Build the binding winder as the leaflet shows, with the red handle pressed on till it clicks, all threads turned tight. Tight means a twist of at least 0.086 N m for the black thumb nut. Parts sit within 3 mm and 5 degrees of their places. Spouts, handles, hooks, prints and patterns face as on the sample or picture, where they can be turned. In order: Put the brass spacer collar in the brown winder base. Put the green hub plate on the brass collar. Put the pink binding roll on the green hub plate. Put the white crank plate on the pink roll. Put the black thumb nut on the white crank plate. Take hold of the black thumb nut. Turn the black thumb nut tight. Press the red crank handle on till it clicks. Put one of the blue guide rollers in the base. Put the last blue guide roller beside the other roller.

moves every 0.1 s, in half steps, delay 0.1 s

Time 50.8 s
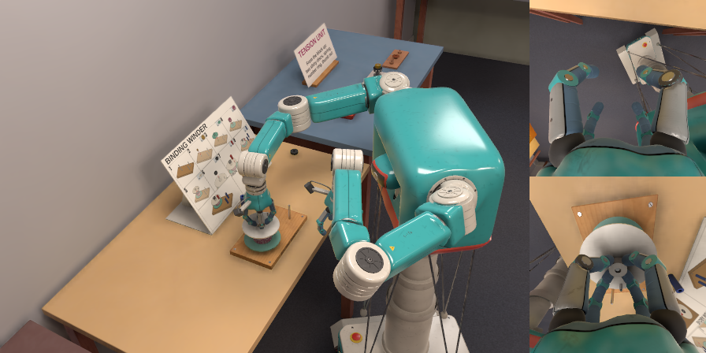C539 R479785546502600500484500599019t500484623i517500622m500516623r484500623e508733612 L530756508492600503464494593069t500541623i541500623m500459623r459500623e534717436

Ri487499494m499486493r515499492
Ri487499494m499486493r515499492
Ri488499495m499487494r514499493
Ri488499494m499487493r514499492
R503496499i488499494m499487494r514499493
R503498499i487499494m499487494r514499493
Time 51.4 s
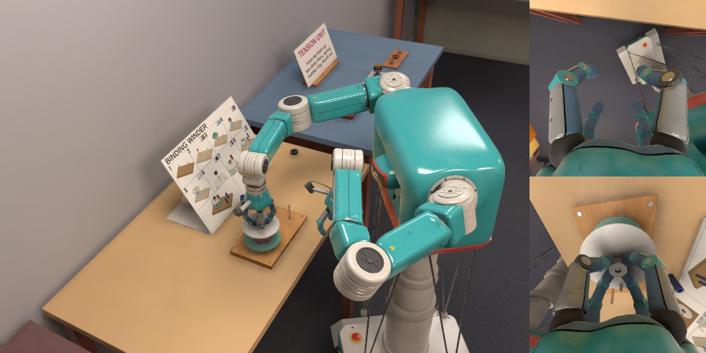C539 R479785546502600500484500599019t500484623i517500623m500516623r484500623e508733612 L530756508492600503464494593069t500541623i541500623m500459623r459500623e534717436

R502502501t500509495i488499494m499487494r514499493
R502506501i488499494m499487493r514499493
R502508501i488498494m499487493r514498493
R503508499i488498494m499487494r514498493
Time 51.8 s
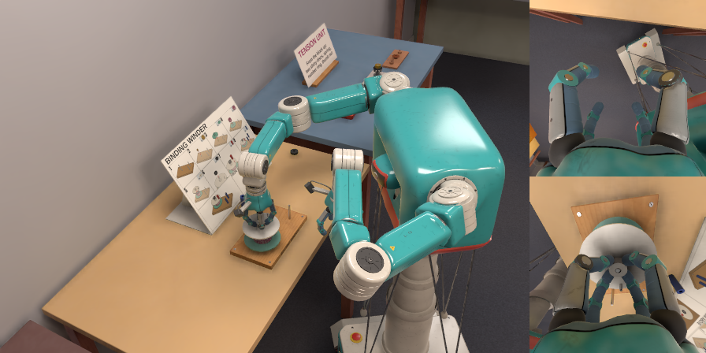C539 R479786546502600501484500599019t500484623i517500622m500517623r484500623e508733611 L530756508492600503464494593069t500541623i541500623m500459623r459500623e534717436

R503508499i488498494m499487494r514498493
R502506501i488498494m499487494r514498493
R502506501i488498494m499487494r514498493
Ri488498494m499487494r514498493
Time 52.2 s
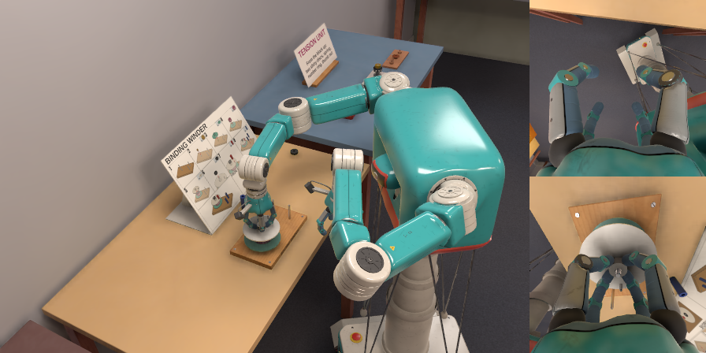C539 R479788546502600501484500599019t500484622i517500622m500517623r484500623e508735611 L530756508492600503464494593069t500541623i541500623m500459623r459500623e534717436

Ri488498494m499487494r514498493
Ri488498494m499487494r514498493
Ri488498494m499487494r514498493
Rt500507497i491499496m499490496r511499495
R500498500t500502499i497500499m500496499r504500499
Rt500499500i501500500m500501500r499500500
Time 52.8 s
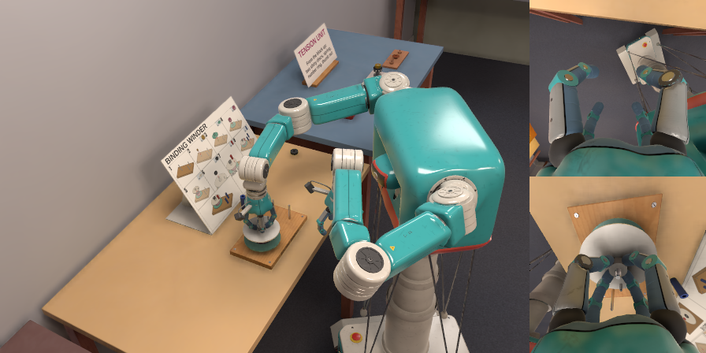C539 R479789546502600501484500599020t500484622i517500622m500517623r484500623e508735611 L530756508492600503464494593069t500541623i541500623m500459623r459500623e534717436

Rt500498500i502500500m500502500r498500500
R502492501t500497500i503500500m500503500r497500500
R502476501t500496500i504500500m500504500r496500500
R502458501t500495500i505500500m500506499r493500499
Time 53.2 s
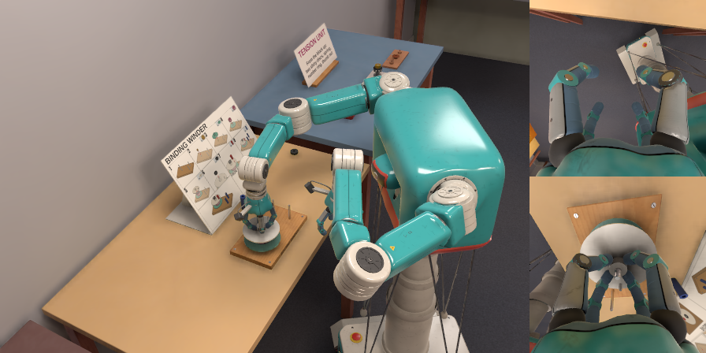C539 R479788546502600501484500599025t500481623i520500623m500519624r482500624e508735611 L530756508492600503464494593069t500541623i541500623m500459623r459500623e534717436

R503454499t500495500
R503460499i503500500m500504500r496500500
R502476501
hold
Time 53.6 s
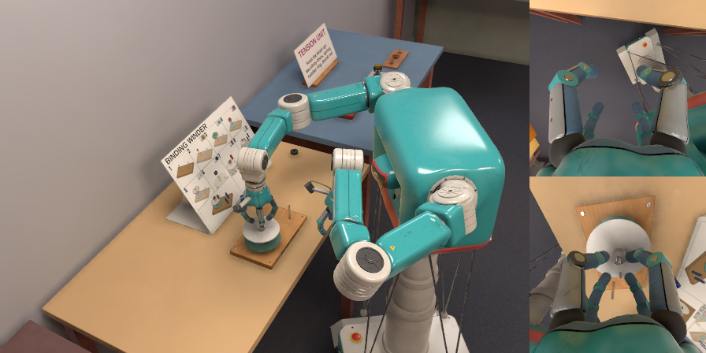C539 R479780546502600501484500599036t500475623i524500623m500524623r476500623e508730611 L530756508492600503464494593069t500541623i541500623m500459623r459500623e534717436

hold
hold
R513502522500498500500t500494500i506500500m500506500r494500500
R524506548500496500500
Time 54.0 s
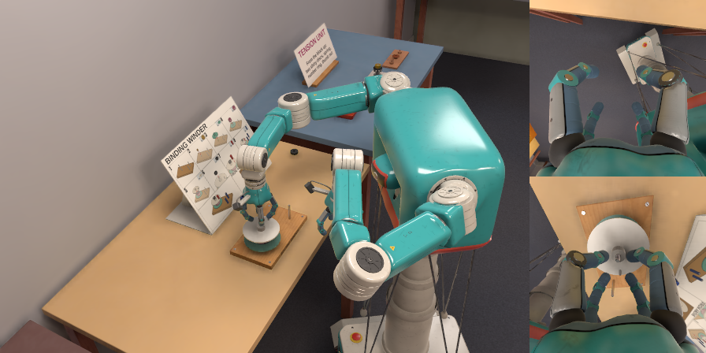C539 R479779546502600501483500599038t500474623i525500623m500526623r475500623e508730611 L530756508492600503464494593069t500541623i541500623m500459623r459500623e534717436

R534510576500494500500
R541512592500490500500
R544514601500490500500
R545514604500490500500
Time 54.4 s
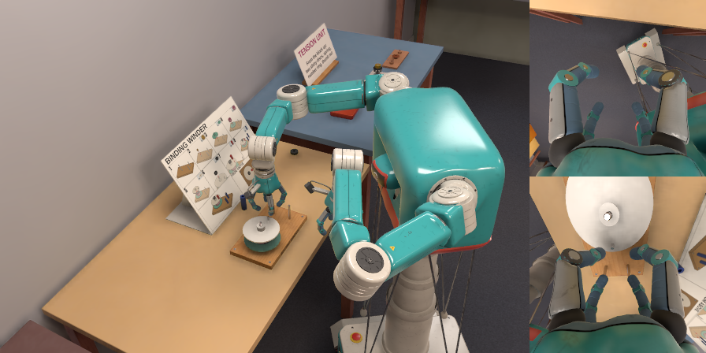C539 R486782563502600500478500598049t500469623i531500623m500531623r469500623e507733629 L530756508492600503464494593069t500541623i541500623m500459623r459500623e534717436

R542516605500488500500
R540516604501488498500
R538514605501490498500
R535514607500490500500
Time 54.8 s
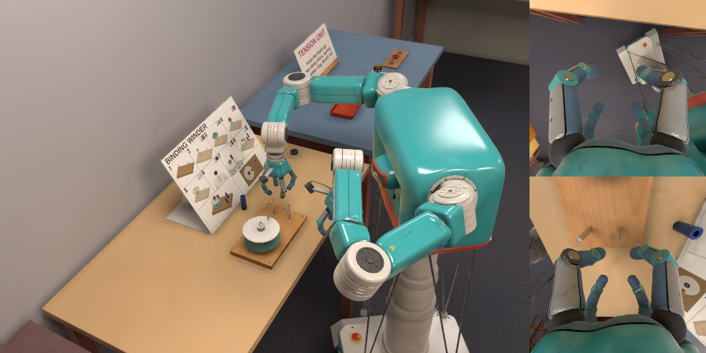C539 R494786586502600500470500595049t500469623i531500623m500531623r469500623e513735653 L530756508492600503464494593069t500541623i541500623m500459623r459500623e534717436

R534514608500490500500
R532514610500490500500
R527514610500488500500
R525516609500488500500
